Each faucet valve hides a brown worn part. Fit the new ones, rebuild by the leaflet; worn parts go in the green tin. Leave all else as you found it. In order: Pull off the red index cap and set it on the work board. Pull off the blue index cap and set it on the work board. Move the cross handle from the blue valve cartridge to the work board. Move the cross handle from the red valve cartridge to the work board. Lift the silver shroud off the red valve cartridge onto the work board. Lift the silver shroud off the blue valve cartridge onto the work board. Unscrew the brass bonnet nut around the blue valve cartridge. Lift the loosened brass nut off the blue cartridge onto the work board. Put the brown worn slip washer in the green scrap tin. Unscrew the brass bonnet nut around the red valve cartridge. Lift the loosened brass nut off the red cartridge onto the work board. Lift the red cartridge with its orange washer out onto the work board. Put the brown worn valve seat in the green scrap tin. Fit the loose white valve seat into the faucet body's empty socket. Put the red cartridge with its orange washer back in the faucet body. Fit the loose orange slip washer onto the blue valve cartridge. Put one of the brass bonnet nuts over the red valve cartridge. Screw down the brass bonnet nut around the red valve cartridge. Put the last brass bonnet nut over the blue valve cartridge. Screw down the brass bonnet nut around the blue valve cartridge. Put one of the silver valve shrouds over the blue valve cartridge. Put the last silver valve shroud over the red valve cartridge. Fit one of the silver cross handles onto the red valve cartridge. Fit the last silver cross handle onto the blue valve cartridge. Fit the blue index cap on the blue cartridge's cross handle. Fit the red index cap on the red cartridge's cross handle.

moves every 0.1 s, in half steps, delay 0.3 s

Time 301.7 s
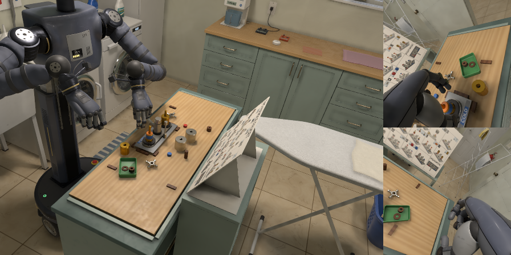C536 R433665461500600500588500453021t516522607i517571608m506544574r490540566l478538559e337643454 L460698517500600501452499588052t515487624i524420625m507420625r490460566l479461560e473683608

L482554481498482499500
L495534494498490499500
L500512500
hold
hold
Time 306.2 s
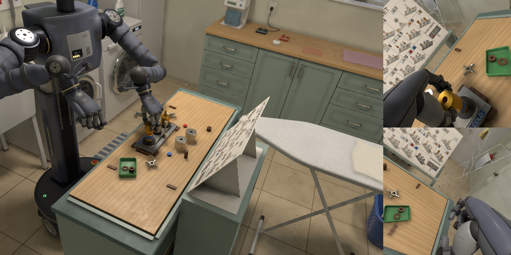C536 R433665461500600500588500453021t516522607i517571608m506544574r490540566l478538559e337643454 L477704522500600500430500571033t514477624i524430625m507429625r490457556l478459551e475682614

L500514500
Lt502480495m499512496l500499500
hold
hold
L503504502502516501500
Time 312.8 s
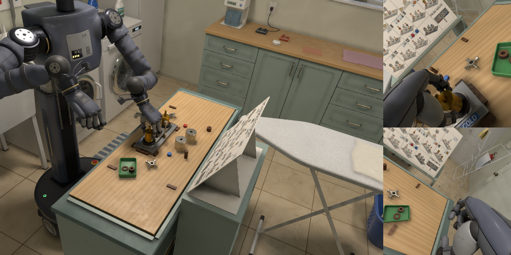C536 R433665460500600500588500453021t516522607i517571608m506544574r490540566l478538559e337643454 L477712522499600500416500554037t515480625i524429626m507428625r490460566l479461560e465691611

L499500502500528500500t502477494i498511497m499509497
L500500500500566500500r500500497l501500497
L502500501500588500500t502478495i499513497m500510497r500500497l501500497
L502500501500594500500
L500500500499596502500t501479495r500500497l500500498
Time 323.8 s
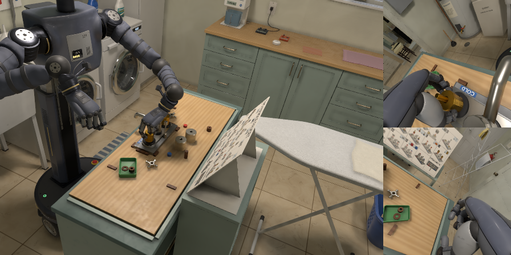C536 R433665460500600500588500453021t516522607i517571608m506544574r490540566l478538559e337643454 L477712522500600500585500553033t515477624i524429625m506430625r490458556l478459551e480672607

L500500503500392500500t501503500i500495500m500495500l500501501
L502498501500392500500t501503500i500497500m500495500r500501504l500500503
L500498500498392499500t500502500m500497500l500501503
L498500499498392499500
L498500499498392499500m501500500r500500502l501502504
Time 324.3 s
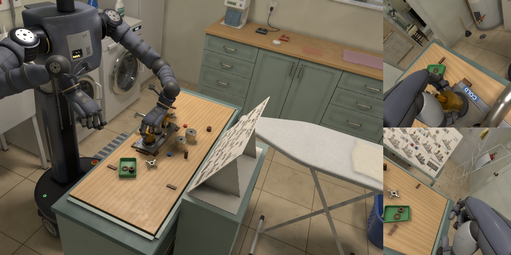C536 R433665461500600500588500453021t516522607i517571608m506544574r490540566l478538559e337643454 L477712522500600501556499583041t515481624i524425625m506426625r490459557l478459552e480676616

L498500499498390499500r500500502
L498498499498388499500r500500502
L500498500500392500500t500496500i500504500m500504500r500500504l500500502
L500498500501420498500t500495500i500505500m500505500l500500502
L500500500501456498500t500495500i500505500m500505500
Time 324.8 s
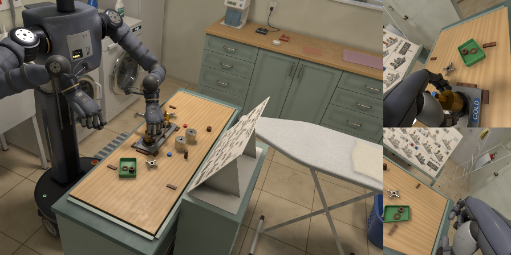C536 R433665461500600500588500453021t516522607i517571608m506544574r490540566l478538559e337643454 L477712522499600500452500588045t515483624i524424625m507423625r490460563l479461558e471688619

L500502500501484498500t500496500i500505500m500505500
Lt500499500i500501500m500501500
Lt501492498i499504499m500503498r500500499l500500499
Lt502484496i499508498m499507497r500500497l501500497
L500500500500504500500t502478494i498511497m499510496
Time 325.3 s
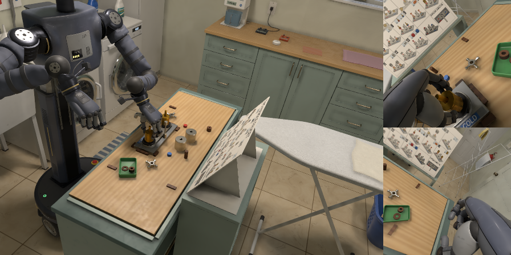C536 R433665460500600500588500453021t516522607i517571608m506544574r490540566l478538559e337643454 L477712522500600499416500555036t515479625i524428626m507428626r490460566l479461560e465691611

L500500500500534500500m500509498r500500497l501499497
L500500500500570500500i498511498m500509498r500500497l501500497
L502498501500590500500l501500498
L502500501500596500500r500500497l500500498
L500500500500596500500
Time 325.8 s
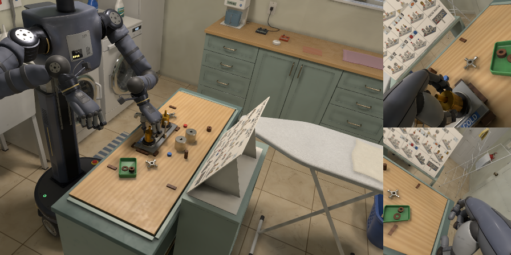C536 R433665460500600500588500453021t516522607i517571608m506544574r490540566l478538559e337643454 L477712522500600500427500568033t515477624i524429625m506430625r490460562l479461556e469690616

L500500500499596502500t500480495i499512497r500499497l500500498
L500500500500596503500
L500500500499594502500t500479495r500499498l500499498
L500500500499594502500
L500498500500596500500
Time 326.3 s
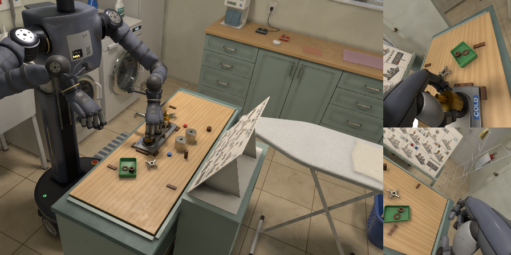C536 R433665461500600500588500453021t516522607i517571608m506544574r490540566l478538559e337643454 L477712522500600500505500600033t516477624i524429625m506430625r490459558l479461553e479679623

L500498500500596500500r499499499l500499499
L500498500500592500500t500483496i499509498m500507498
L499498502500564500500t500494499i500503499m500503499r500499500
Lt500501500i500499500m500499500r501501501l500501501
L499498502500468500500t500502500i500498500m500498500
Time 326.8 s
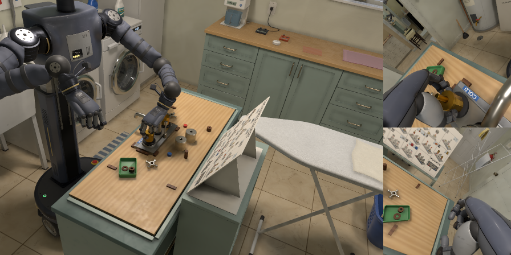C536 R433665460500600500588500453021t516522607i517571608m506544574r490540566l478538559e337643454 L477712522500600500579500562033t516477624i524429625m506430625r490458557l478459551e481671608

L502500501502418501500t500503500i500497500m500497500
L500500503500394500500t500503500i500496500m500496500
L499500502500392500500t500503500m500496500r499500503l500500502
L497500500500394500500i499498500r499500504l501500503e474546550
L498500499500394500500m501498500r500501503
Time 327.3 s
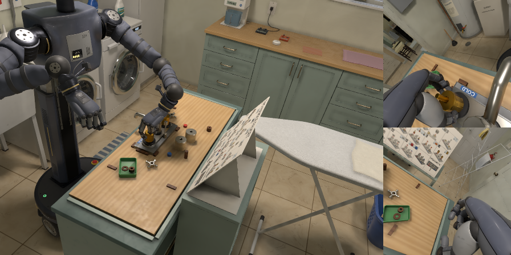C536 R433665460500600500588500453021t516522607i517571608m506544574r490540566l478538559e337643454 L477712522500600501567500575039t516481624i524426625m506427625r491459557l478460552e481674616

L498500499498390499500r500500502l501501505e458552508
L500500500500388497500r500500502
L500500500501388498500r500500502l500501504
L501498498501388498500t500498500i500501500m500502500r500500504l500500502
L498498499500414497500t500495500i500505500m500505500
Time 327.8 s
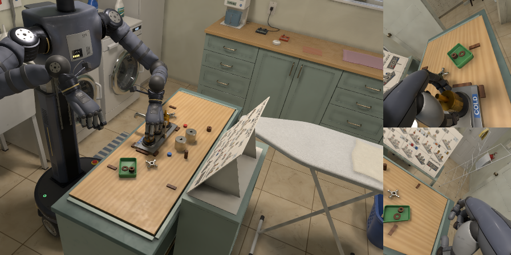C536 R433665460500600500588500453021t516522607i517571608m506544574r490540566l478538559e337643454 L477712522499600500475499597045t515483624i523424625m506423625r490460562l479461557e472687622

L498500499500450497500m500505500
L502500501501478498500t500495500i500505500m500505500
L500500503t500501500i500505500m500505500
Lt500498500i500501500m500501500
Lt500489498i499505499m500504498r500500498l500500498
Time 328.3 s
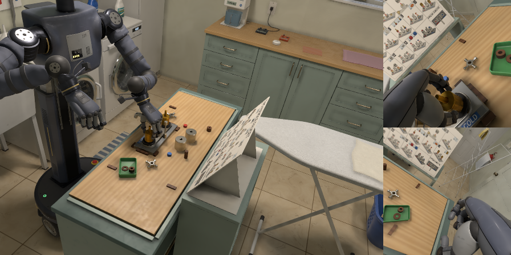C536 R433665460500600500588500453021t516522607i517571608m506544574r490540566l478538559e337643454 L477712521500600499417500555037t515480624i523428625m507427625r490460566l479461560e464692611

Lt501480496i499508498m499507497r500500497l501500497
L499502502500528500500t501478494i499510497m499509496
L500502500500566500500t502478494i499512497m500511497r500500497l501499497
L502500501500590500500r500500497
L502500501500596500500l500500498
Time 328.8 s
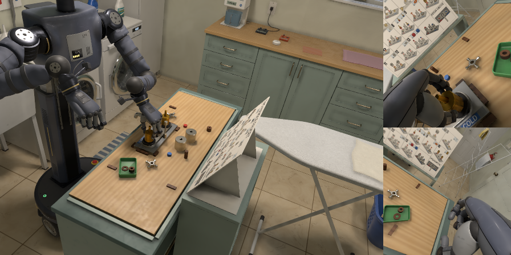C536 R433665460500600500588500453021t516522607i517571608m506544574r490540566l478538559e337643454 L477712522500600500417500556034t515478624i524429625m506429625r490460564l479461558e464692612

L500500500499596502500r500500497l500500498
L500500500499596502500
L500500500499596502500t500479495r500499497l500499498
L500500500499596502500
L500500500499596502500
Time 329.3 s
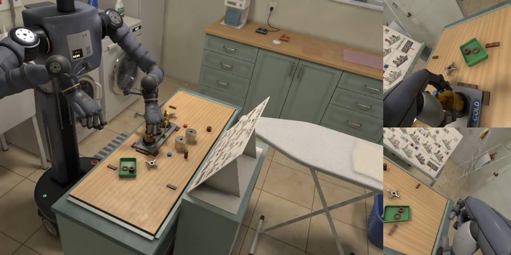C536 R433665461500600500588500453021t516522607i517571608m506544574r490540566l478538559e337643454 L477712522500600501483500599033t516477624i524429625m506429625r491460560l479460554e475683623

L500500500500594500500r499499498l500499498
L500500500500594500500
L500500500500594500500t500481495i498511498m500510497
L500498500499572502500t500491498i499505499m500504499r500500501l500500501
L499498502500534500500t500501500i500499500m500499500
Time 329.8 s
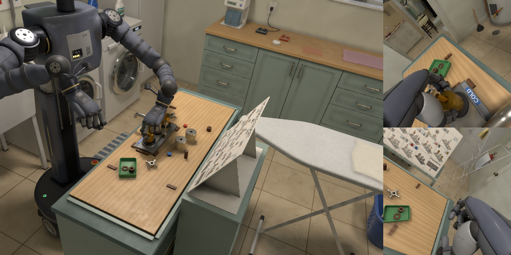C536 R433665461500600500588500453021t516522607i517571608m506544574r490540566l478538559e337643454 L477712522500600500558500582033t516477624i524429625m506429625r490459557l479459552e480676616

L499500502500478500500t500502500i500498500m500498500
L500500500501426498500t500502500i500497500m500497500
L500500503500398500500t500503500i500496500m500496500
L500498503500392500500t500504500i500496500m500496500r500500502l501502502
L499498502498392499500t500503500l500501502e485536559
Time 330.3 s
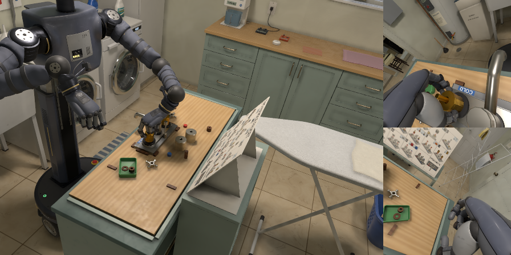C536 R433665460500600500588500453021t516522607i517571608m506544574r490540566l478538559e337643454 L477712521500600500586500551037t516480625i525428625m506428625r490458557l478459552e480671606

L498500499498394499500i499499500r500501506l501502504e472544536
L497500498498392499500r500501504l501501505
L500500497500390500500r500500504
L501498498500388500500r500500502l500500503
L500500500501388498500r500500502
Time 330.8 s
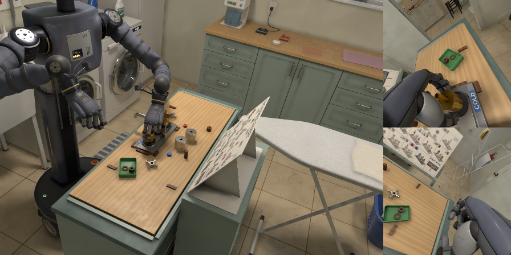C536 R433665461500600500588500453021t516522607i517571608m506544574r490540566l478538559e337643454 L477712522500600501508499600045t515483624i524423625m506423625r490459560l478460554e477681623

L498498499500408497500t500495500i500505500m500505500r500501502
L498500499500444497500
L500500500501474498500t499495500i500505500m500505500
Lt499496500i500505500m500505500
L500500503503498500500i500502500m500502500
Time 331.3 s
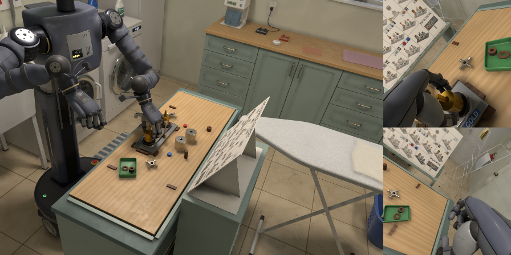C536 R433665460500600500588500453021t516522607i517571608m506544574r490540566l478538559e337643454 L477712521499600499420500560041t516481625i524426625m506426625r490460565l479461559e465692612

Lt501489498i499505499m500505498r500499498l500500498
Lt502481495i499509497m500509496r500500497l501500497
L500502500500524500500t502479494i499511497m500510496
L500502500500566500500t502478494i499512497m500512496r500500497l501499497
L500500500500596500500m500511497r500500497
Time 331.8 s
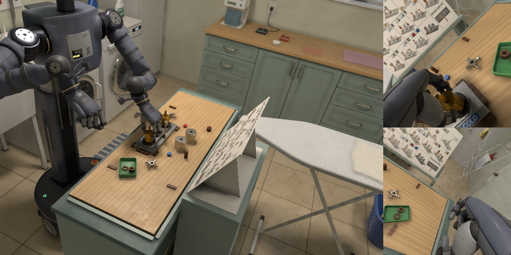C536 R433665460500600500588500453021t516522607i517571608m506544574r490540566l478538559e337643454 L477712522500600500416500554035t515479625i524429626m506429626r490460565l478461559e464692611

L500500500499606502500l500499498
L500500500499606502500r500500497l500500498
L499500502499606502500
L499500502499608502500r500499497l500499498
L500500500499608502500
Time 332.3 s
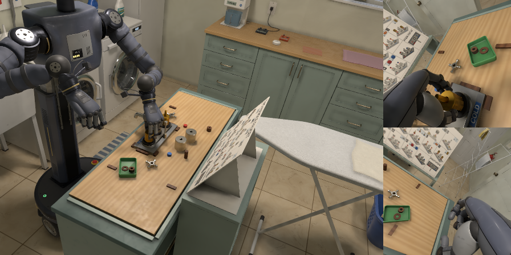C536 R433665461500600500588500453021t516522607i517571608m506544574r490540566l478538559e337643454 L477712522500600501470499596033t516477624i525430625m506430625r490460560l479460554e474684622

L500500500499608502500
L499500502499608502500r499499499l500499499
L499498502499586502500t500489498i499506499m500505499r500499499
L499498502500548500500t499500500i500501500m500501500r500500501l500500501
L499498502500496500500t499502500i500499500m500498500r500501501l500501501
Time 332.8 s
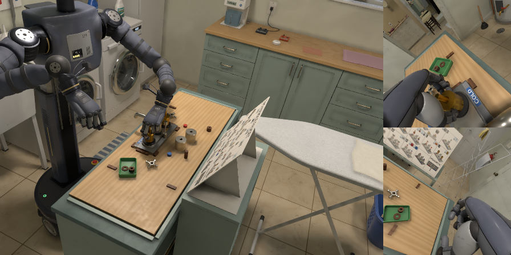C536 R433665461500600500588500453021t516522607i517571608m506544574r490540566l478538559e337643454 L477712522501600500555499584033t516477624i525430625m506430625r490459557l479459552e480676617

L500500503502444501500t498502500i500497500m500497500
L500500503500412500500t499503500i500496500m500496500
L499500502500402500500t500503500i500496500m500496500
L500498500500402500500i500498500
L498500499500402500500
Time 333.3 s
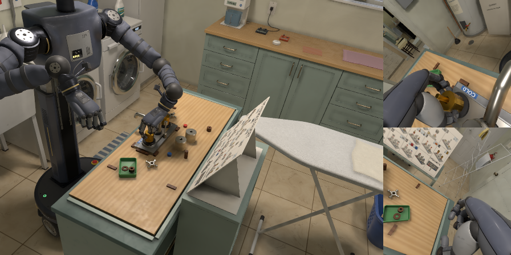C536 R433665460500600500588500453021t516522607i517571608m506544574r490540566l478538559e337643454 L477712522500600500571500570038t517480624i525428625m506428625r490459558l478459553e481674612

L498500499498400499500t499501500r500500502l500500502e473538512
L498500499500400500500i499499500r500502503
L498498499500402500500r500500506l501501505
L500500500501402498500r500500504
L500500500501418498500t499495500i500505500m500505500r500499505l501501504
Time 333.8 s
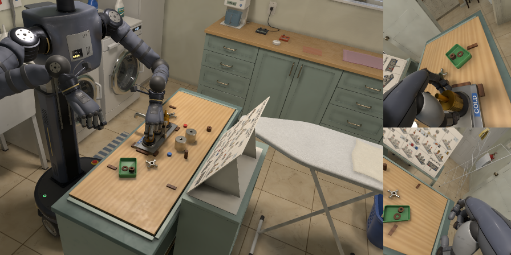C536 R433665461500600500588500453021t516522607i517571608m506544574r490540566l478538559e337643454 L477712522500600500490499599044t516483624i525424625m506424625r490459558l478459553e477681624

L498500499501448498500i500505500
L500500500501476498500t500495500i500505500m500505500
Lt500501500i500505500m500505500l500500501
L500502500502498501500t501500500i500505500
Lt501491498i499503499m500503498r500500499l500500499
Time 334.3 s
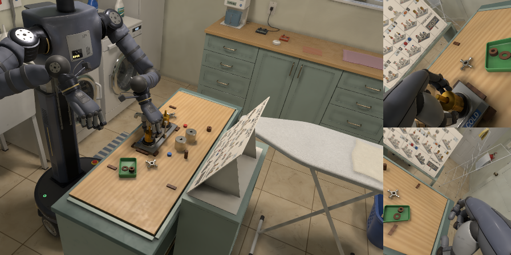C536 R433665460500600500588500453021t516522607i517571608m506544574r490540566l478538559e337643454 L477712522500600499423500564037t515480625i524428625m506428625r490460566l479461559e468690614

Lt501482496i499505498m500506497r500500497l500500497
L499500502500506500500t502470492i498511497m500511496
L499500502500514500500t505459483i498520494m499519492r500500497l501500497
L500500500500520500500t505458483i498521494m499520492r500500497
L500500500500522500500t505458482i498523493m500521491l501499498
